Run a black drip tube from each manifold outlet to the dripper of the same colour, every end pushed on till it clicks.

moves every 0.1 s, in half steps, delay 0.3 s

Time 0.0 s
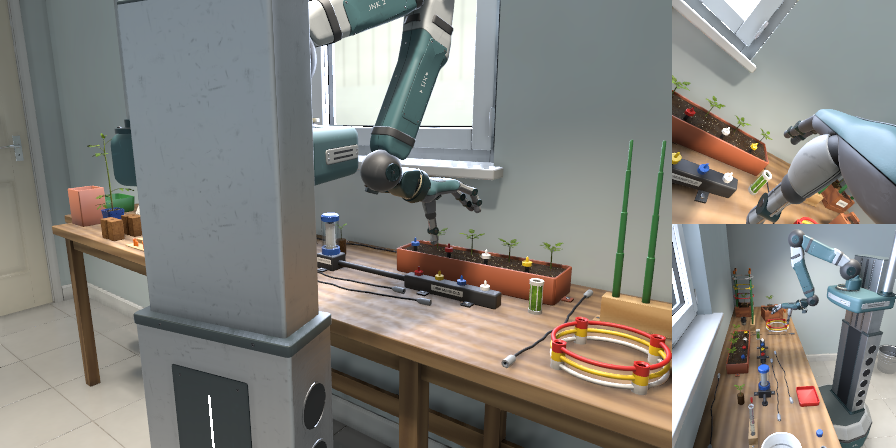C512 R559558514540588527577452542096t515488623i521606624m504606625e543442499

hold
B500500502
B500500508
B499500516
B498500525
B498500532
R498500501 B498500540
B498500547
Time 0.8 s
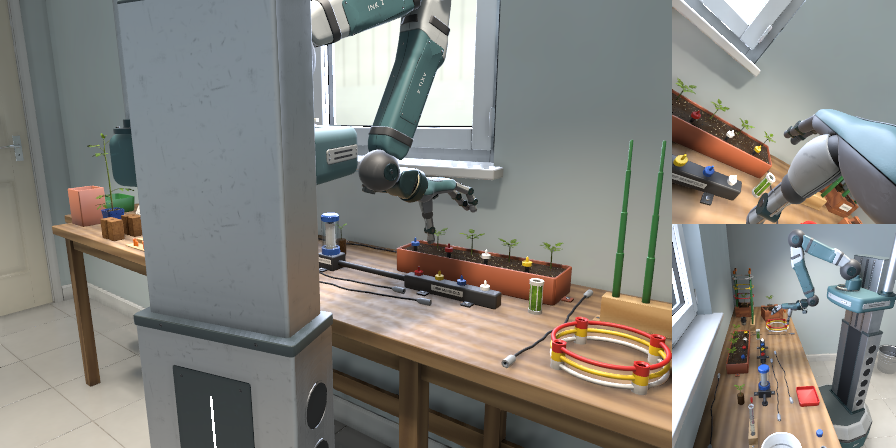C512 R558558516539588528576452543096t515488623i521606624m504606625e542442501

B497500553
B497500559
B497500564
B497500569
B496500573
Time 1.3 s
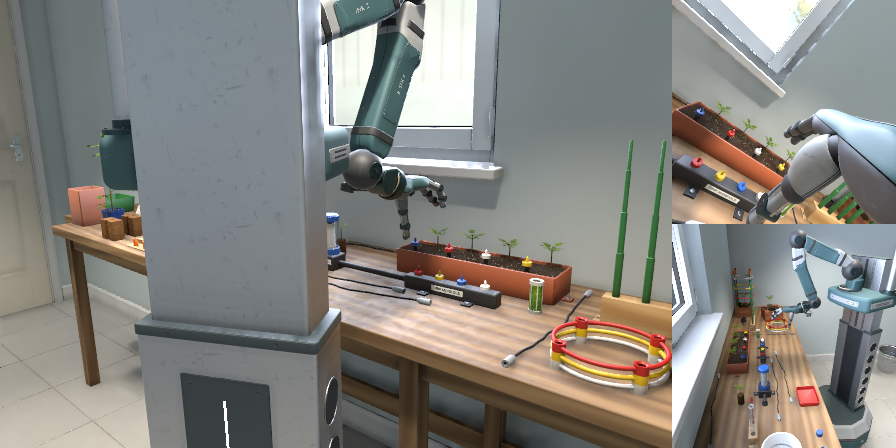C512 R543558529534588534567452556096t515488623i521606624m504606625e532442510

B496500578
R498498501 B496500580
B495500582
R498500501500500500500 B495500583
B496500584
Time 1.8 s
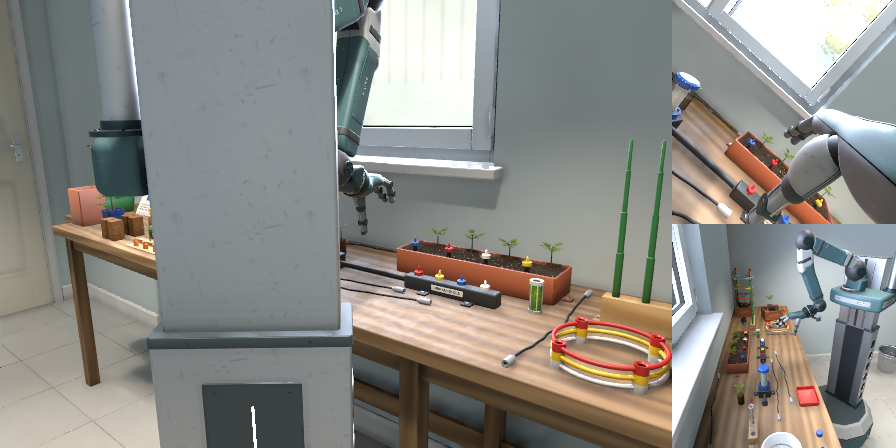C512 R518558544523588542549452572096t515488623i521606624m504606625e512442522

R500500500 B496500584
B495500582
B495500581
B496500578
B496500575
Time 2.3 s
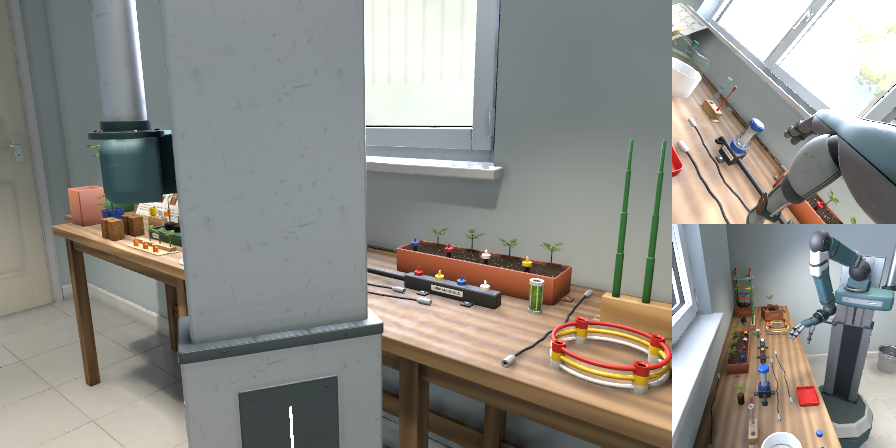C512 R484558552509588547525452584096t515488623i521606624m504606625e486442530

B496500571
B497500566
B497500560
B497500554
B497500547
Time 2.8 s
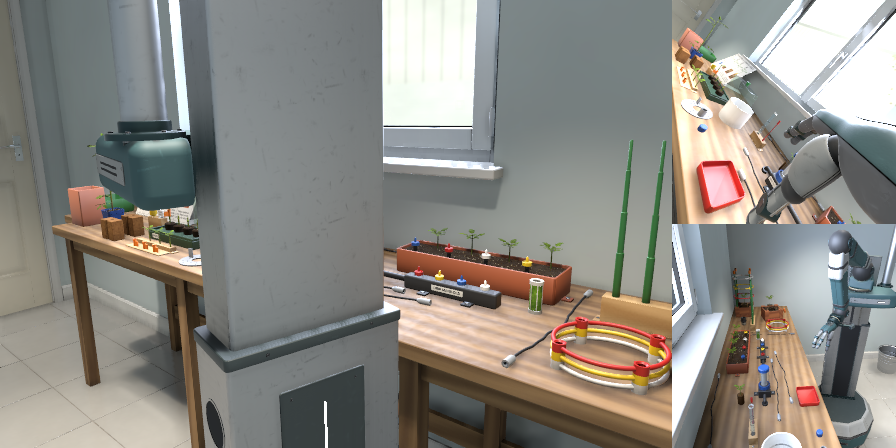C512 R454558549495588548500452588096t515488623i521606624m504606625e461442528

R502500499 B498500540
B498500533
B498500526
B499500518
R503500501 B500500510
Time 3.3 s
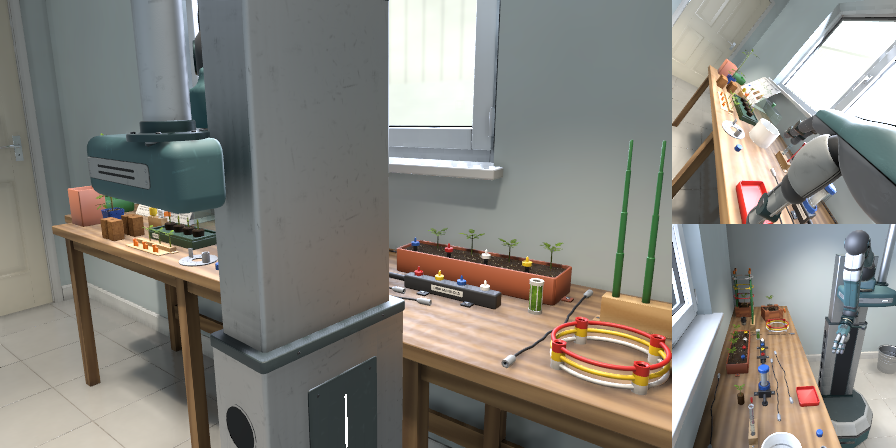C512 R435558543486588546484452586096t515488623i521606624m504606625e445442524

R501500502 B502500500
B510500490
B523499479
B536499467
R498504505 B547498459
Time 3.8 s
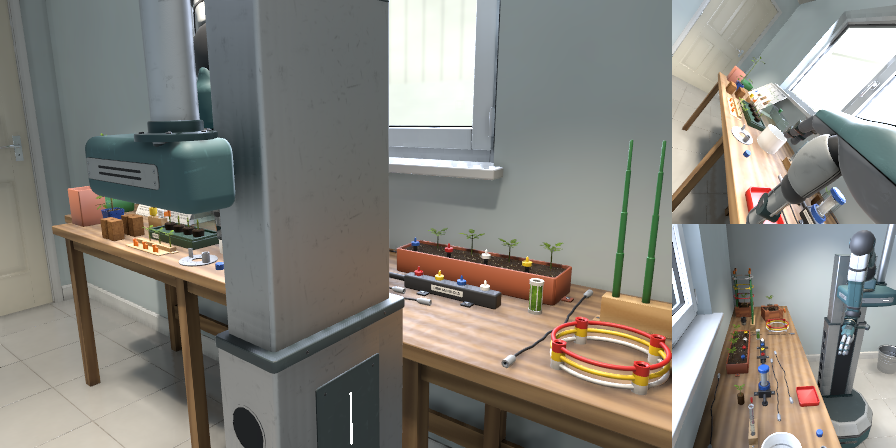C512 R430558542485588546480452586096t515488623i521606624m504606625e440442522

B555497452
R503500501500500500500 B560497447
B563497446
B563497446
B561497448
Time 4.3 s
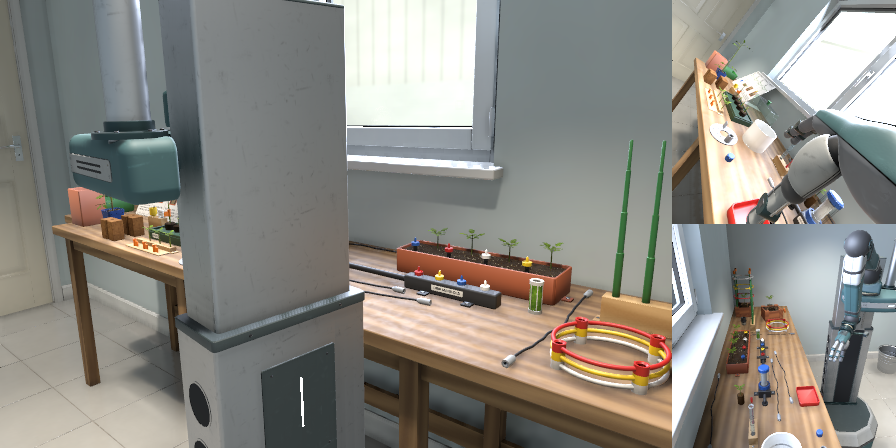C512 R430558563491588547493452587096t515488623i521606624m504606625e437442540

B555497453
B547498461
B537498470
R499498498 B525499479
B512499490
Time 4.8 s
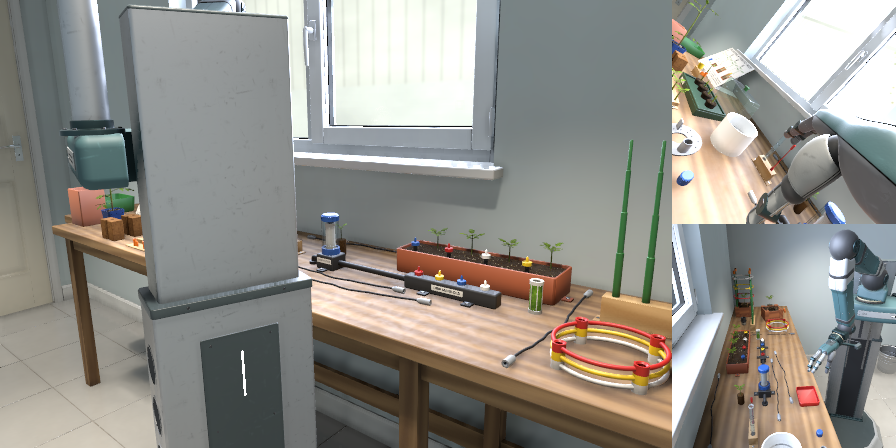C512 R433558593501588548510452587096t515488623i521606624m504606625e436442569

B503499495
B499499489
B499499476
B500499464
B501499454
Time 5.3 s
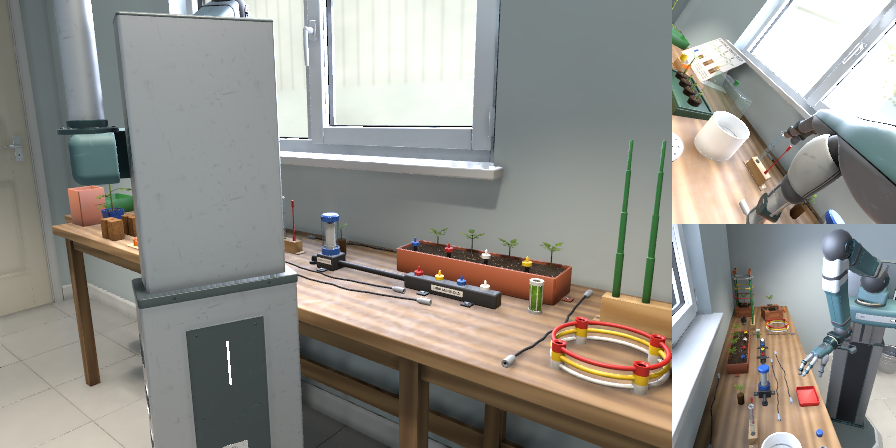C512 R435558601503588548515452586096t515488623i521606624m504606625e436442580

R502500499 B500499446
B500499438
B500499432
B500499427
B500499424
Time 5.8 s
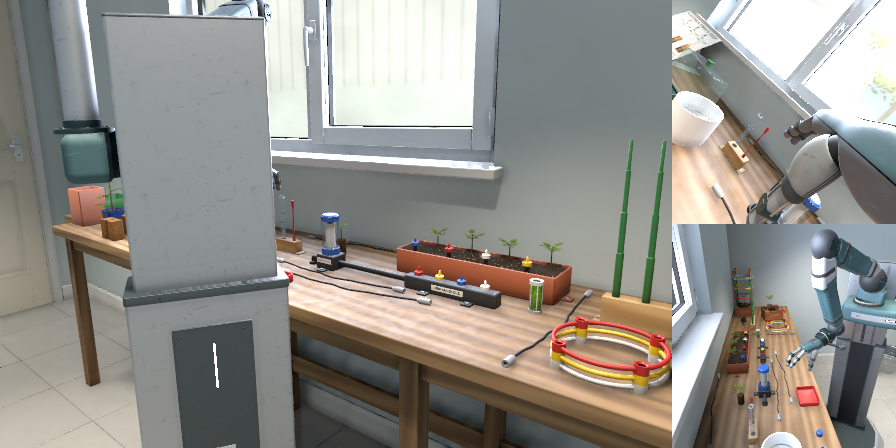C512 R453558599511588547529452583096t515488623i521606624m504606625e449442578

B500499421
R502500499 B499499421
B499499422
R502500499500500500500 B499499425
R500500500 B500499429
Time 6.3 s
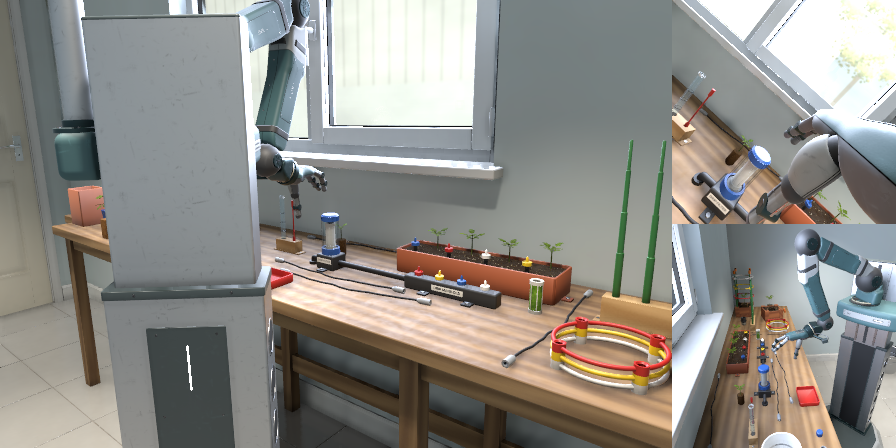C512 R483558590524588542551452571096t515488623i521606624m504606625e473442571

B500499436
B499499444
B499499452
B499499460
R498500501 B500499471
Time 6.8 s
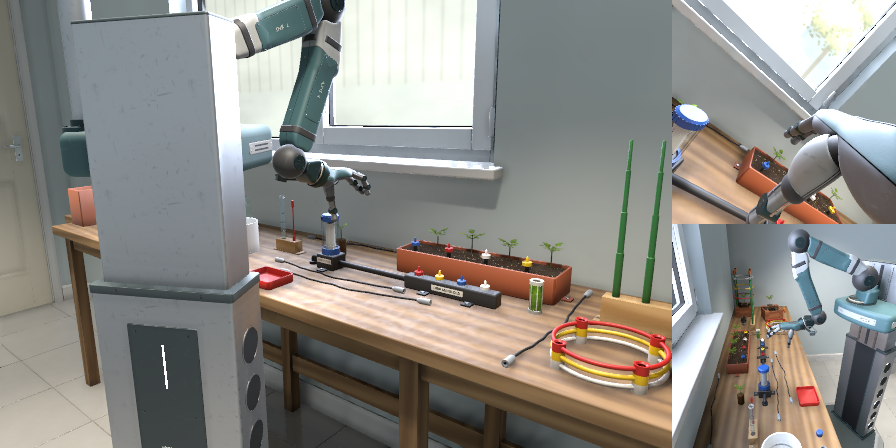C512 R508558573534588534568452556096t515488623i521606624m504606625e493442557

B500499483
R498500501
hold
hold
hold
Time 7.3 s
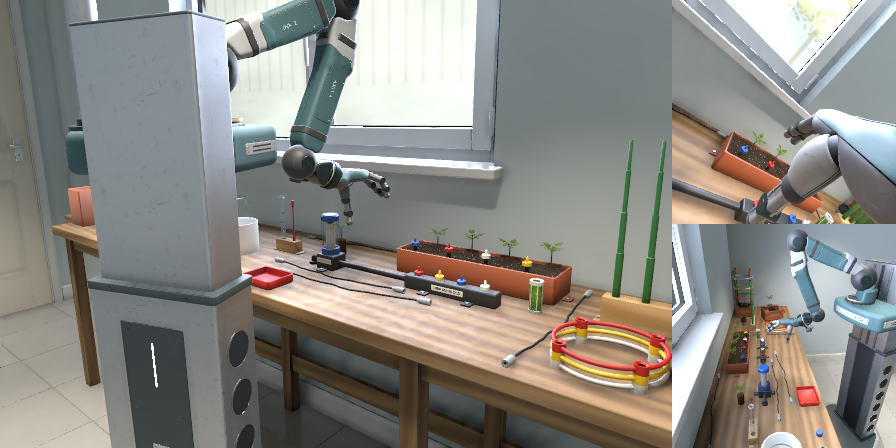C512 R517558564538588530574452548096t515488623i521606624m504606625e502442548

B500500500
Ri499500500m500491500
Ri497500500m500470494
Ri495500500m501447474
Ri495500500m502449453
Rm502469457
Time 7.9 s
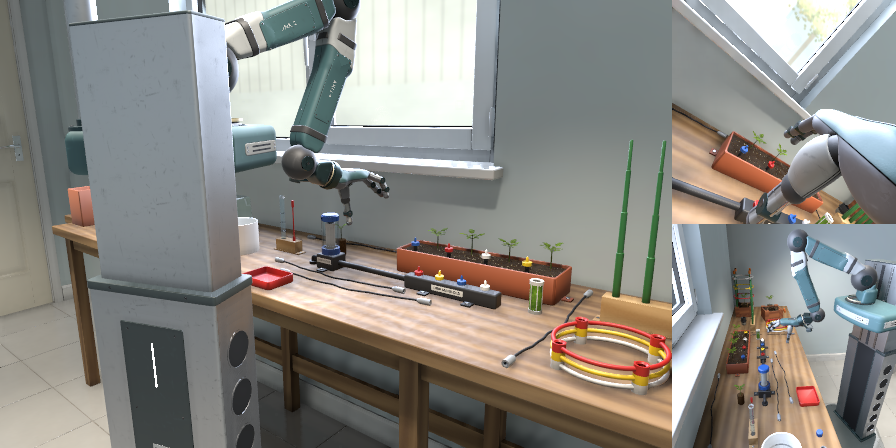C512 R516558564538588530574452548096t515488623i521606624m504605625e502442548

Rm501490474
Rm501498491
Rm500499497
R501500502t500504501i500493501
R507506514496496499500t500512502i500483502
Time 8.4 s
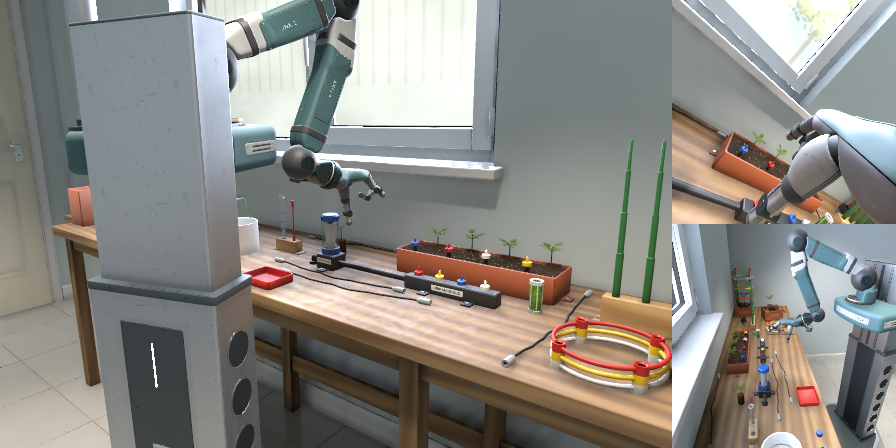C512 R516558564538588530574452548072t515488623i515605624m506544577e502442548

R517512530493492498500t500511501i500484501
R527518546489488498500t500513500i500487500
R536524559484486497500t500510500i500489500
R543528572482482498500t500511500i500487500
R546532581480480497500t500512500i500488500
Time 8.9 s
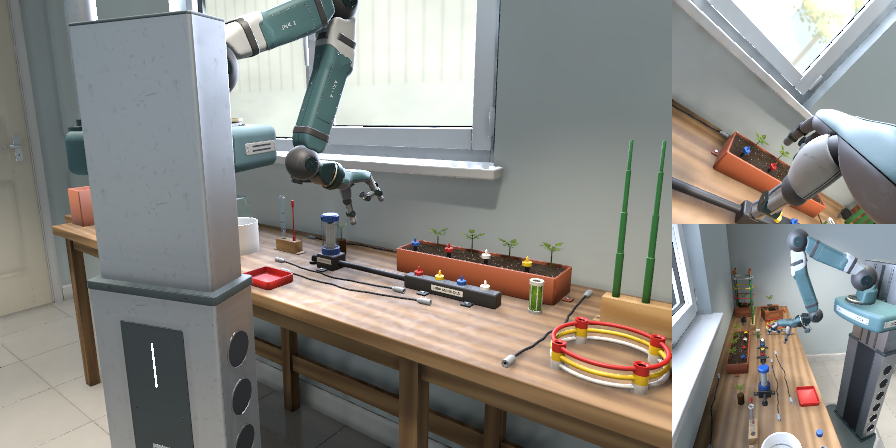C512 R518559566537588529572453550059t515495625i515594625m506543574e501442549

R549534589477480495500t500511500i500488500
R551534590477480495500t500510500i500495500
R551534590479480495500t500509500i500495500
R549534589480480497500t500510500i500496500
R549534589479480495500t501509498i501487497m500500499
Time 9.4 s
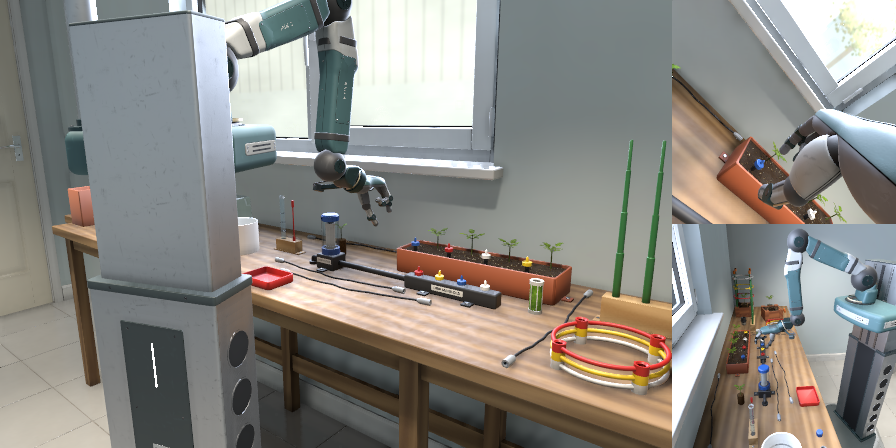C512 R530568586536591519560461570030t515514625i515573625m506543574e497442554

R549534589479480495500t500502500i500498500m500501500
R549538589479480495500t501513497i502487497m500500499
R549542589479480495500t502529489i504475489m500500497
R545546584481480494500t500504499i500498499m500500501
R542550576481482494500t499490503i497514504
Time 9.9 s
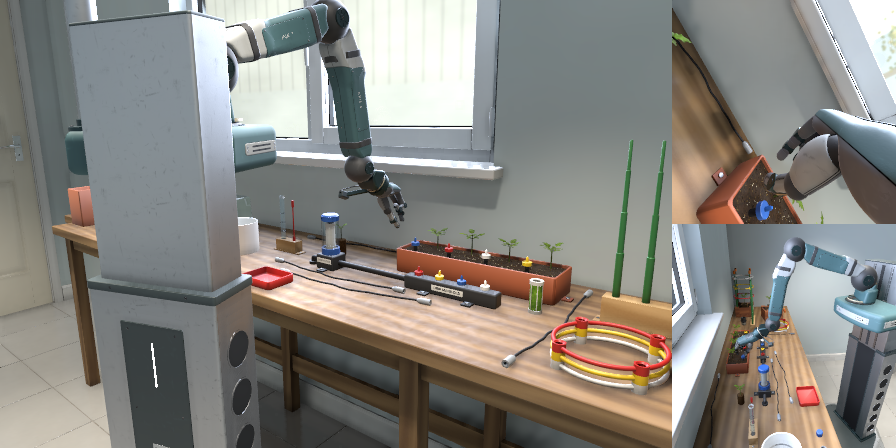C512 R544578610538592507544475586012t516527624i516562624m506543574e496451561

R531558557486486497500i497516505
R517562534490490497500
R505556515
R499544504
R498526501t500499500
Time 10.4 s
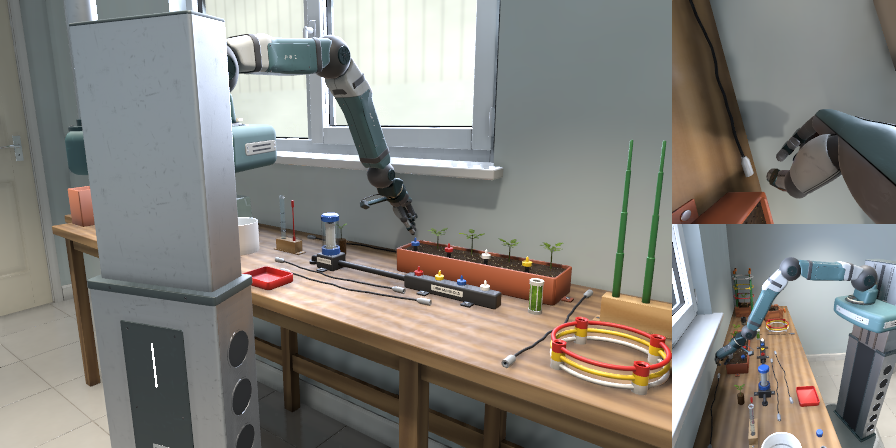C512 R556591630542591497528490596009t515530624i516564625m506544574e496471567

hold
hold
hold
R510508505499502503500
R520518508498504505500
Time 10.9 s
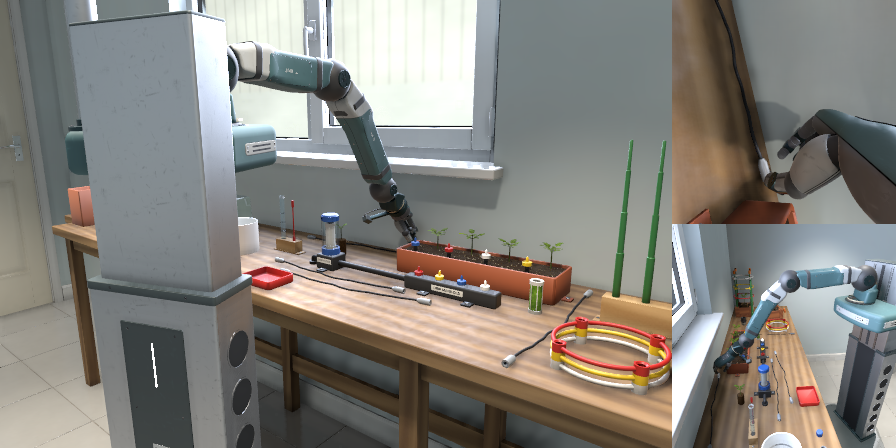C512 R557600632543590496526492596013t515527624i515567626m506544575e496482567

R520526508498504505500
R515528505t500505500i500495500
R507528502501502502500
R502524499t500505500i500494500
R500514500t500504500i501494500
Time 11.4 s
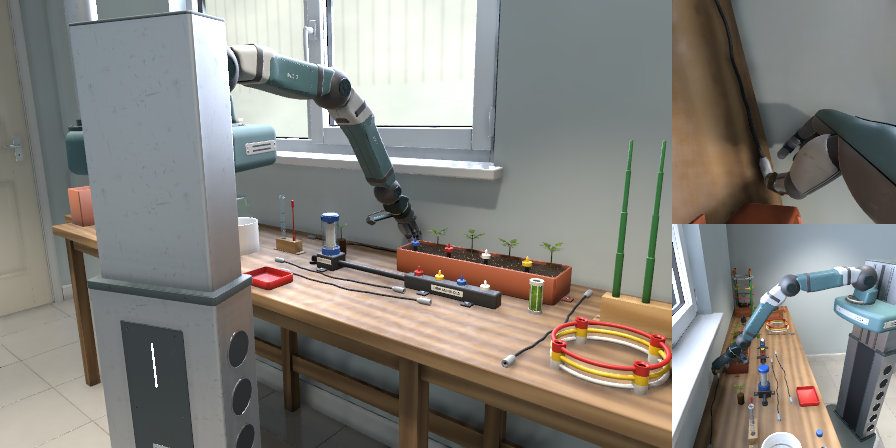C512 R560604634540592494528494596014t515527624i515567626m506544575e496488566

Rt500504500i500499500
Rt500502500
Rt500501499i500497499m500500499
Rt500500499
R500500500499498498500m500500498
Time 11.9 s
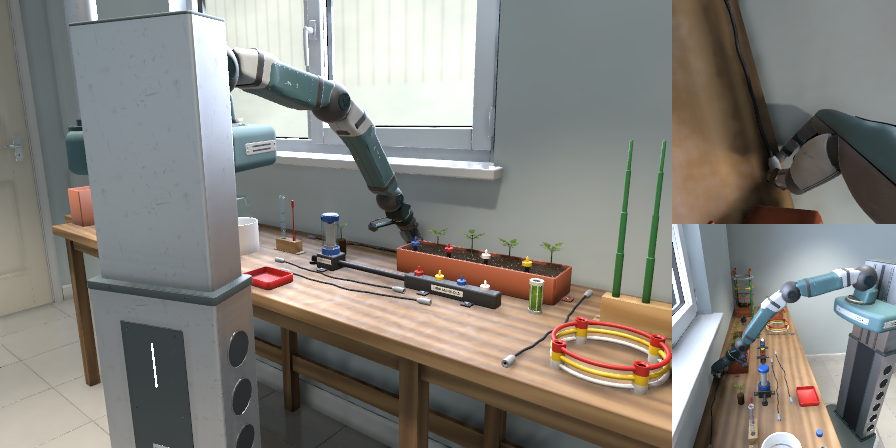C512 R561609634539592494529494596005t515532625i516560626m506544575e496494565

R498502501495488491500
R496502499489480483500i500499500
R494504500489476476500
R492504501489476476500
R493504498491476476500
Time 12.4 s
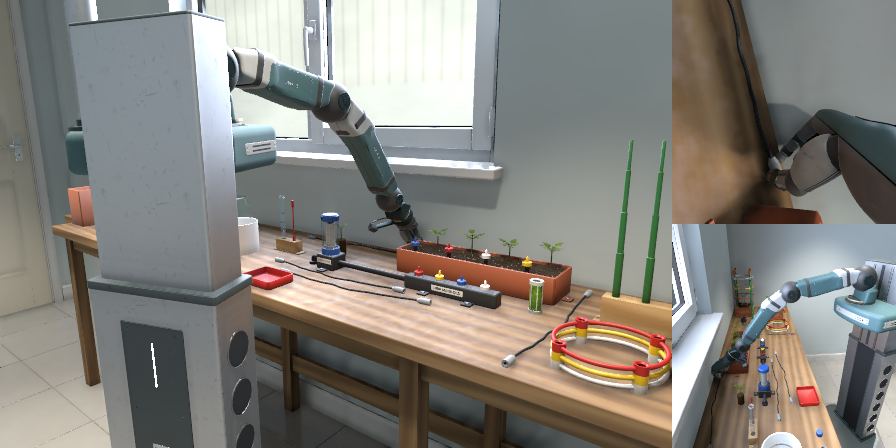C512 R561609634542591494525495597005t515532624i516559625m506544573e496495566

R493504498494478472500
R493504498498480471500
R493504498500482470500
R493506498501484468500
R495506498504486469500
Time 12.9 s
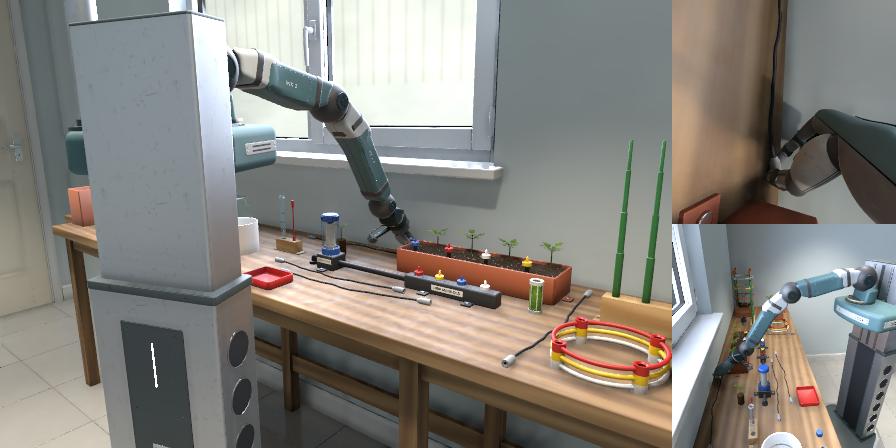C512 R560609634563578498503500600005t515532624i516560626m506544573e494495567

R496504499501492480500
R498500501
hold
R500500500500500500500
R500500500t501503500i501496499
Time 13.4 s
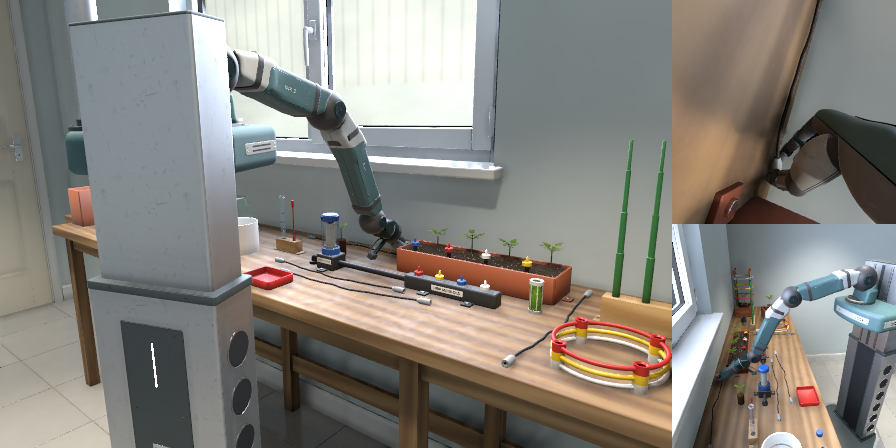C512 R559609634580559509489500599005t515532624i515560626m506544573e493499566

Rt501510498i501490497m500500498
Rt502517495i503483494m500500497
Rt502522492i504479491m500500497
Rm500500497
Rt503522492i503479491m500500497
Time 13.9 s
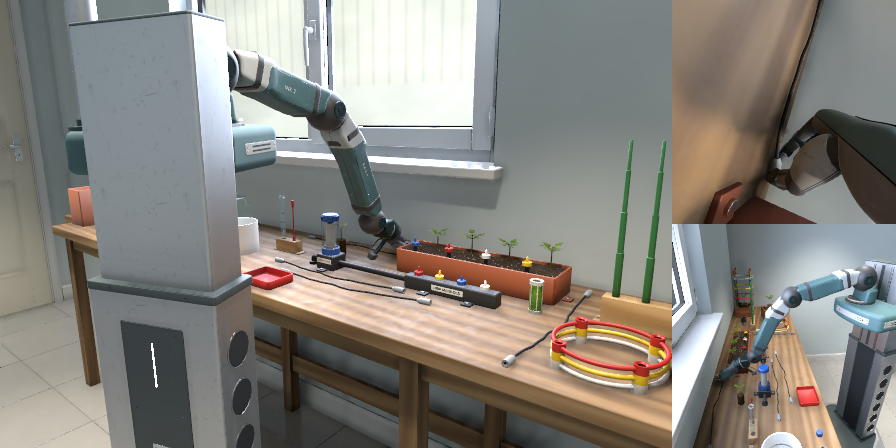C512 R559609634580559509489500599004t516532624i516559626m506544572e493499567

Rm500500497
Rm500500497
Rt506522492i504480492m500500497
hold
Rm500501497
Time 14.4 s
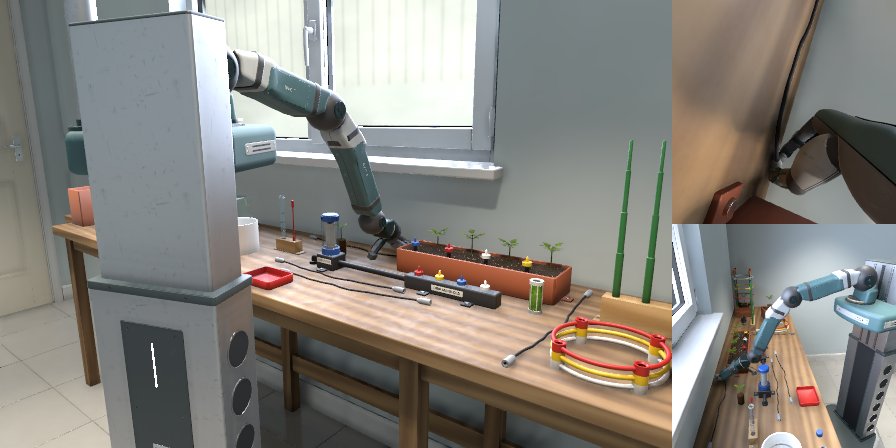C512 R559609634580559509489500599001t513534624i516557625m506544568e493499567

hold
R500498500
R500488500
R500474500503502503500
R496458501507506508500
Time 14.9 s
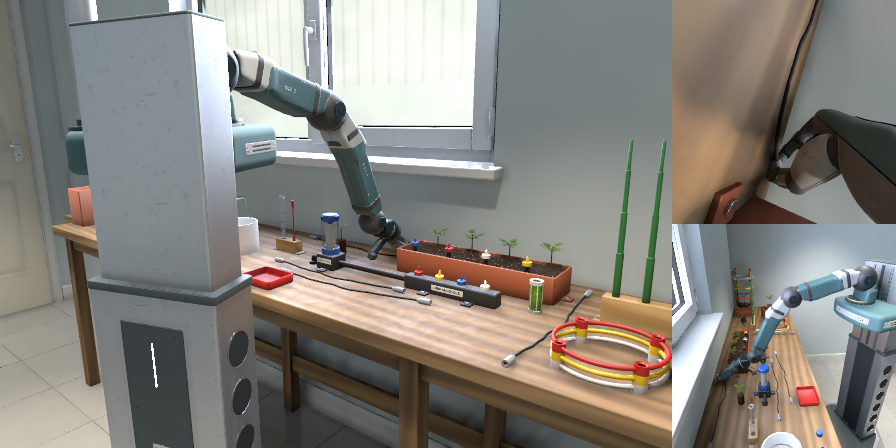C512 R559609634580559509489500599002t515533624i516557625m506545563e493499567

R492450503511510513500
R490452501516512520500
R489458500519516523500
R492462494521518524500
R496462489521520524500
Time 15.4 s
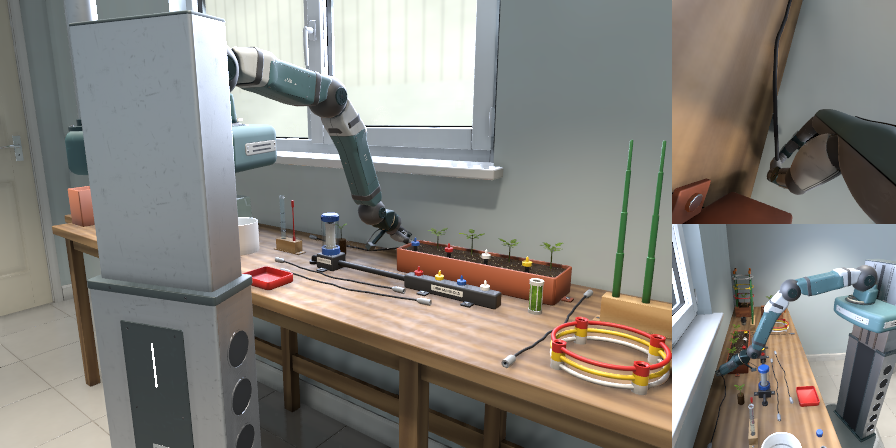C512 R558601634577563509493494600002t515534624i516557625m506545563e494490568

R500462483521520524500
R503464478521520522500
R507466472519522523500
R511466466519522523500
R514466463520522520500
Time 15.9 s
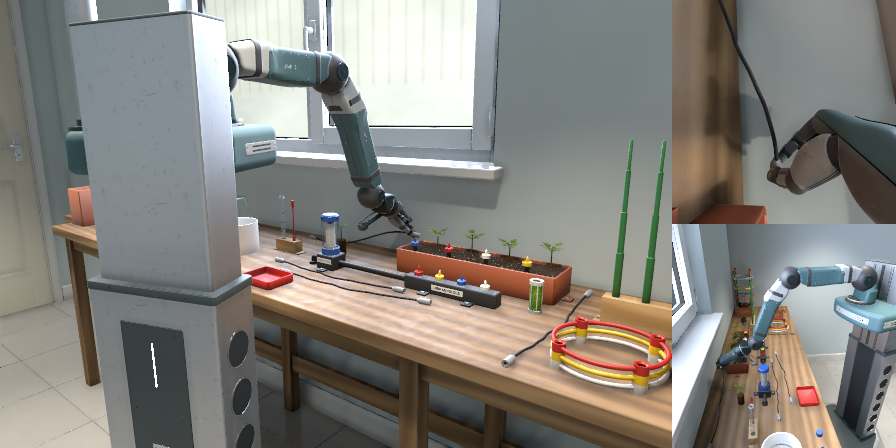C512 R555591632563577511513476596002t515534624i516557625m506545563e495477568

R517468458520524520500
R520468455519524519500
R523468451519524519500t505523491i503481492
R524470447519526519500
R527470444519526519500
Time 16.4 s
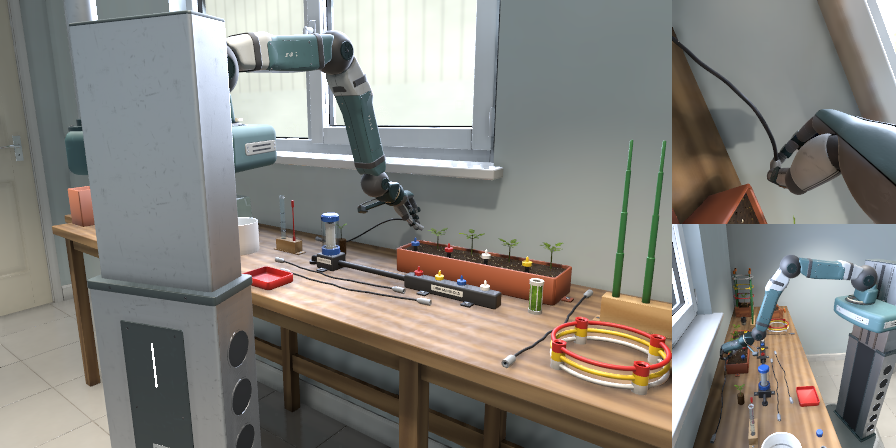C512 R558582623549586514539464585002t515534624i516557625m506545563e498466563

R527470444519526517500
R527470444519526517500
R528472441521526516500
R527472439521526516500
R529472439520526514500
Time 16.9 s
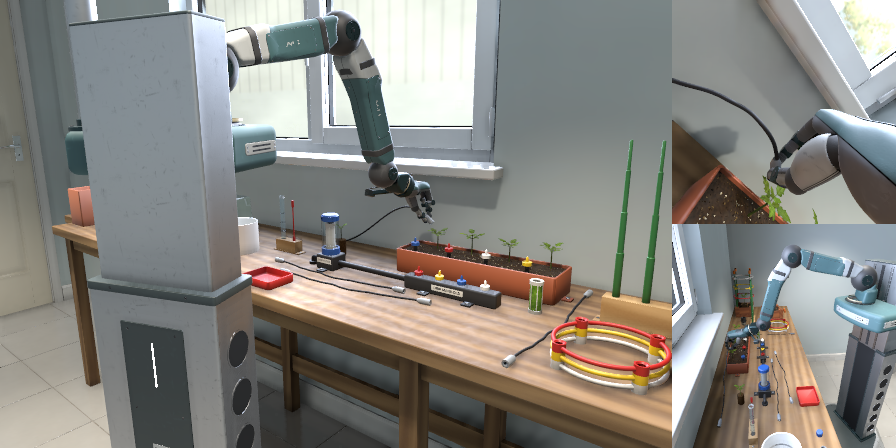C512 R564574610538590521563459565002t515534624i516557625m506545563e502456556

R530474436520526514500
R530474434522528513500
R531474432521528512500
R531478432521528512500
R533482431521528512500
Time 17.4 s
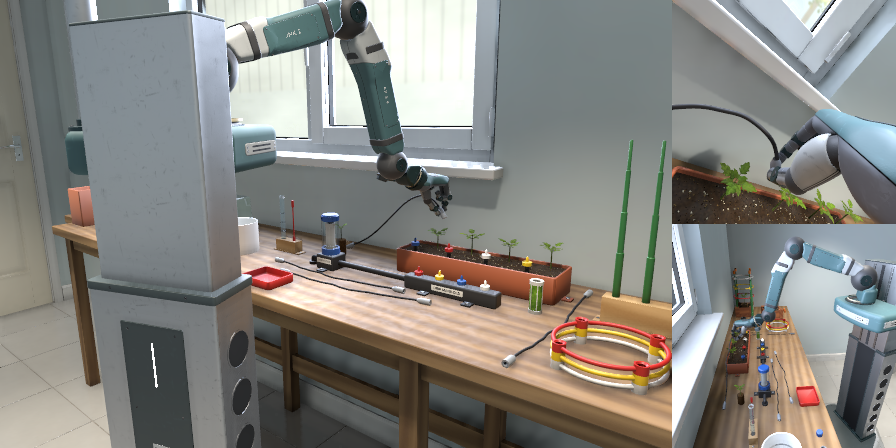C512 R571567594531590530583459539002t515534624i516557625m506545563e506449547

R530492436521526512500
R531500444523526511500
R529508451525526510500
R529514456525524510500
R526520461525524510500
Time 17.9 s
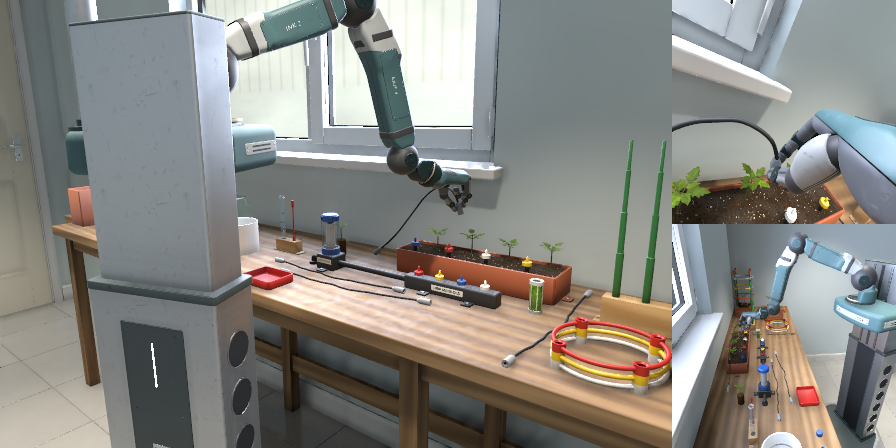C512 R579561577530586541593464508002t515534624i516557625m506545563e509444537

R526524465527524510500
R525530470527522510500
R523536475527522510500
R519542481524520508500t506523491
R514546486520516508500
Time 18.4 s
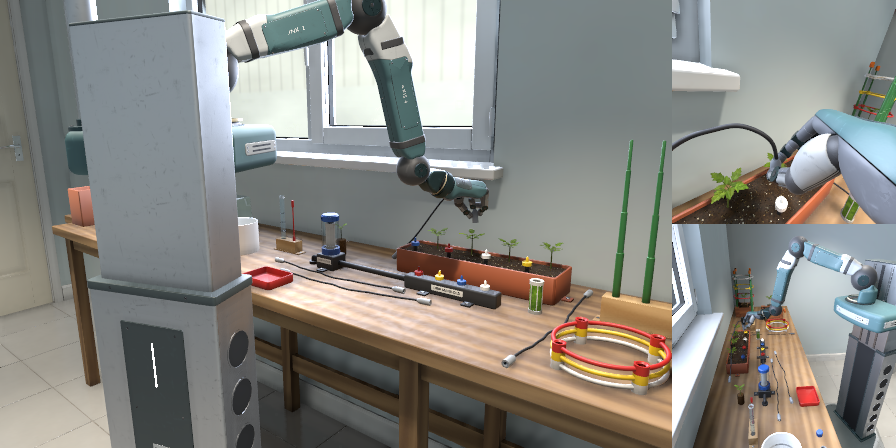C512 R586565567532578554595476479002t515534624i516557625m506545563e514450531

R509542490514510503500
R504534494507506502500
R501520496503502501500
hold
hold
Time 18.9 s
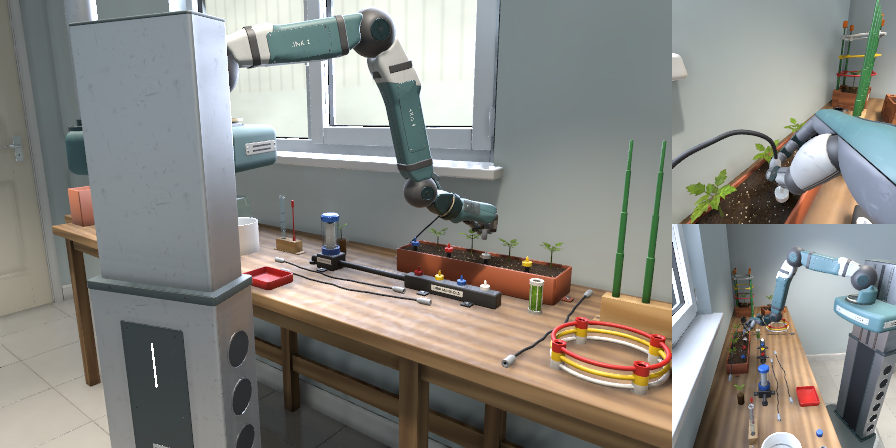C512 R591576563536568564591489461002t517534624i516557625m506545563e518462530

hold
hold
hold
hold
hold
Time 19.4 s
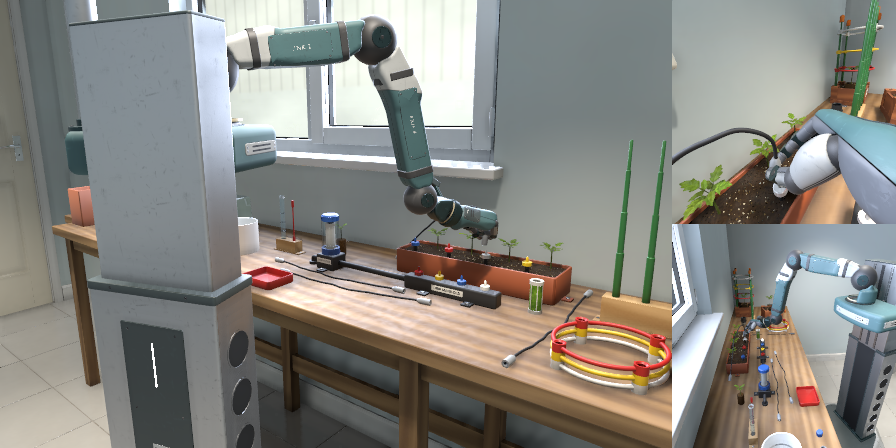C512 R591578562536568564591490460002t517534624i516557625m506545563e519464529

R503502501488492496500
R504504501476486492500
R504508499476486492500t502523491
R504512499483490495500
R502514499
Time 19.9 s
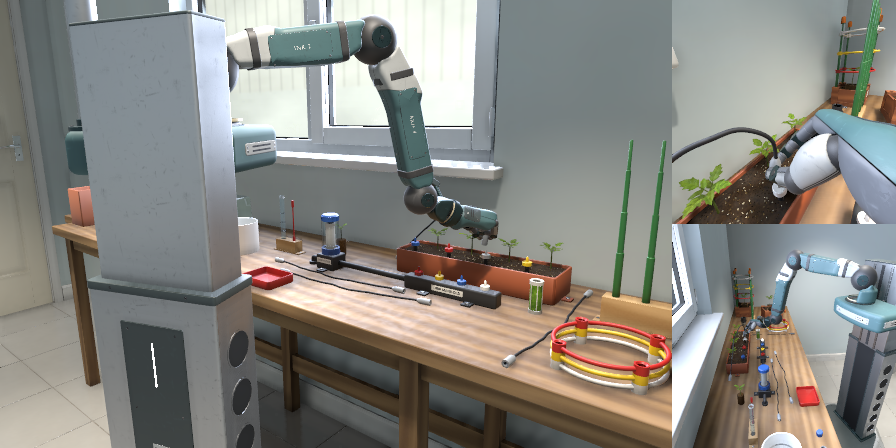C512 R591579562536570562592487462002t517534624i516557625m506545563e519464529

R498516501
R498516501
R498516501500500500500
R498516501
R501512502
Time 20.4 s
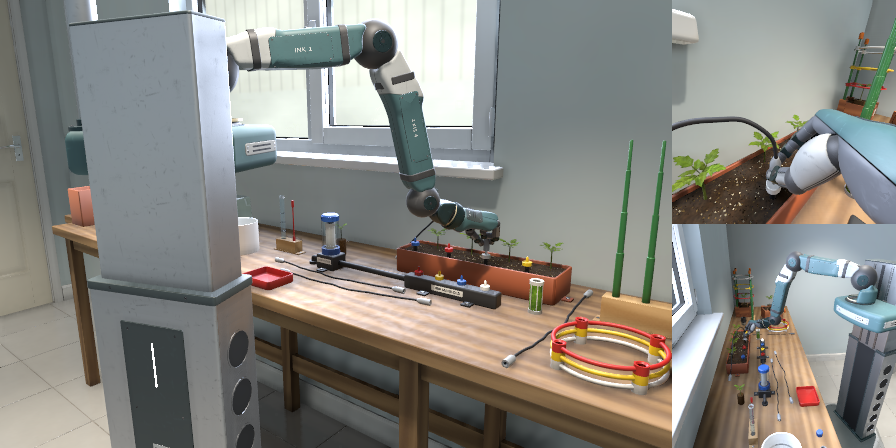C512 R592582562534576555593479471002t517534624i516557625m506545563e519467529

hold
hold
R500504500t502518493i503483493
R500500500t501508498i501493498
R501498502502502506500t500499500i500501500
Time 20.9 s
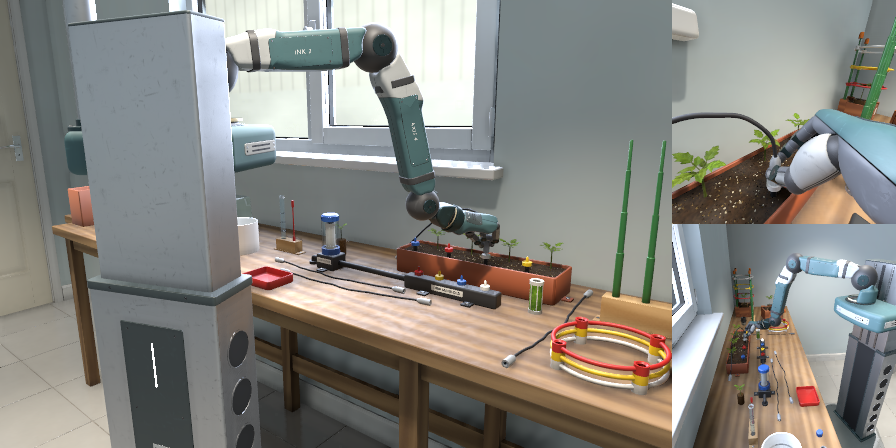C512 R592583562535576556593478471002t517534624i516557625m506545563e519468530

R501492502506504511500t500497500i499503500
R503484503511510517500t500496500i499504500
R503480503514512521500
R501486502509508514500
Rt500501500i500502500m500499504
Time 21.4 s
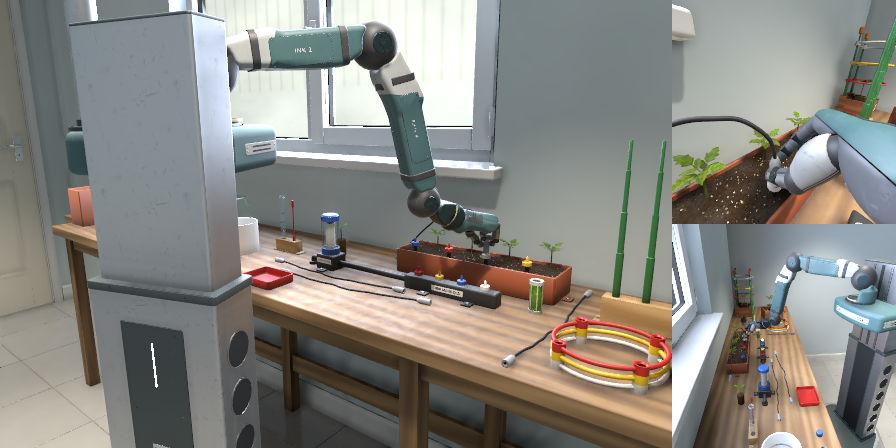C512 R592583562532576556594483469005t517532624i516559626m506545563e519466530

Rt499501500
Rm500499508
Rt498505500i500494500m500500509
R499500503i500494500
R499498503i500494500
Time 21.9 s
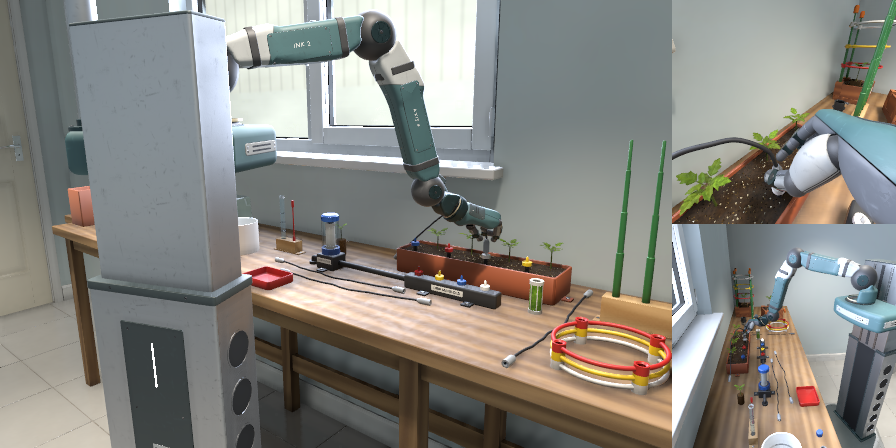C512 R592580563528575560593494463008t517530624i516563626m506544566e518462529

Rt500504500i501493500
Rt500504500i501494500
Rt500504500
R500502500t501507497i502490496m500500499
Rt501518494i503480492m500500497
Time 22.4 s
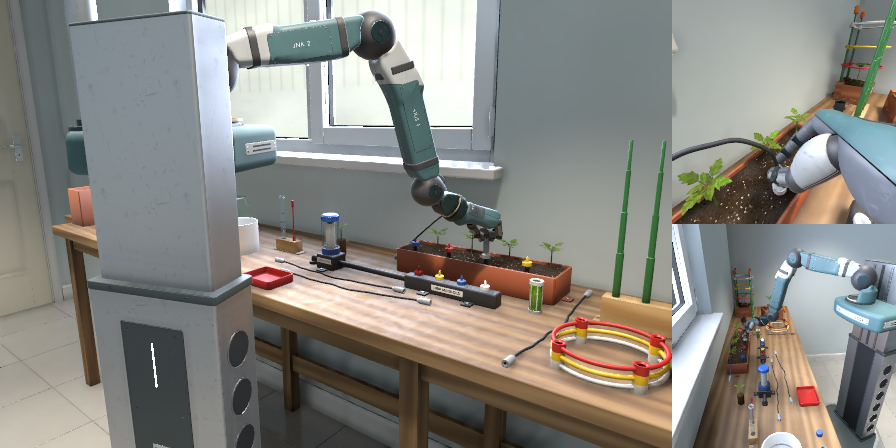C512 R592579563528575560593494463001t515535624i516557626m507544574e518462530

Rt502525490i505472488
Rt502526490m500500497
Rt502526489i501474487m500500497
Rt504529488i504475486m500500497
R498506501499500503500m500500497
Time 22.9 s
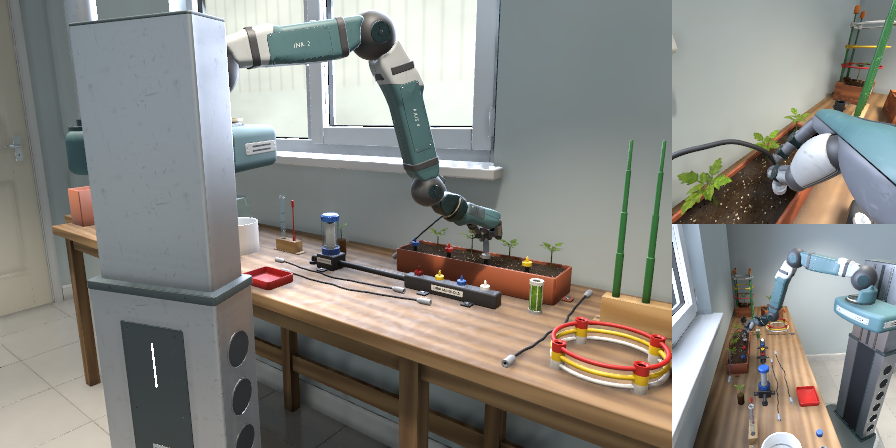C512 R592579563528575560593494463000t516537624i521551626m507544572e518462530

Rt504529488i505476487
R497506499t503519493i503486493m500500501
R499504498t502503498i500503499m500499504
Rt501494500i498514501m500500506
Rt502492500i498515500m500500505
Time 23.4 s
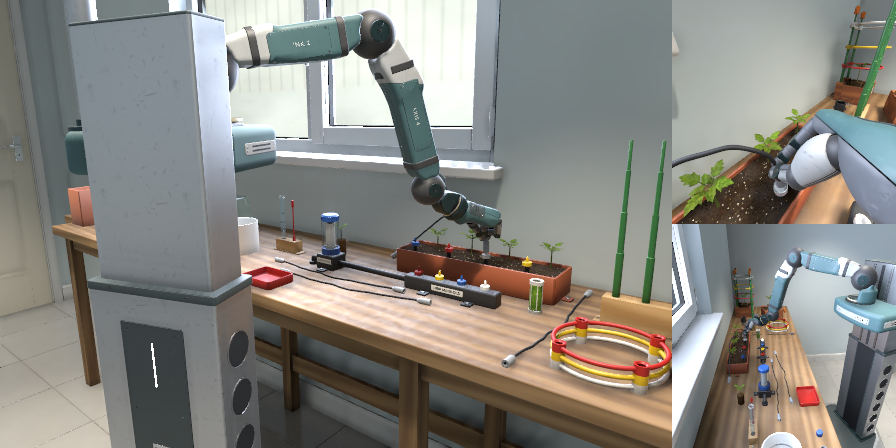C512 R592579563528575560593495463000t514537625i517548625m507544568e518461530

Rt502491501i498515501
R500500500t501495500i499506500
Rt500499500i500501500
Ri500498500
hold
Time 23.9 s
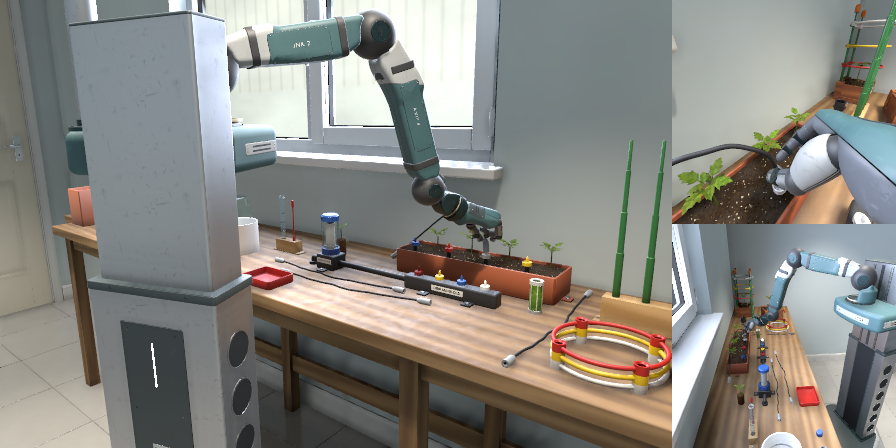C512 R592580563528576559593495463008t515531624i515563625m507544574e518462530

hold
R497500503t500499500i500501500
R494502506
hold
R498500501500500500500
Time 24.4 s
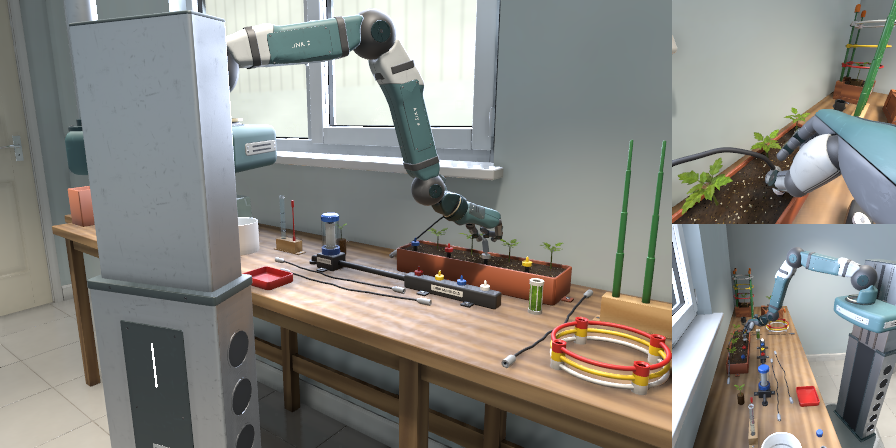C512 R592579563528576559593495463009t515530624i515564625m507544574e518462530

R498500501
hold
hold
hold
hold
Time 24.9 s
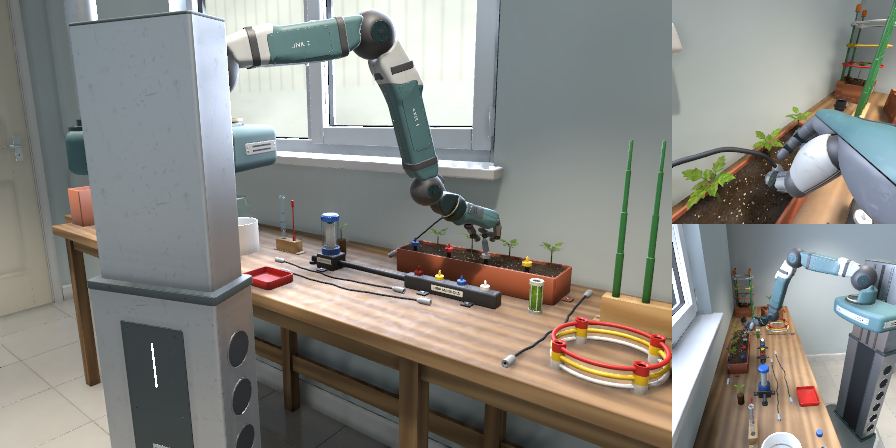C512 R591580564527575560593495464011t515529624i515565625m507544574e518462530

R501500502t500504500i500497500
R499500504t500505500i500496500
Rt500505500i500496500
Rt500505500i501495500
Rt500504500i501495500
Rt500504500i501495500
Rt500504500i500495500
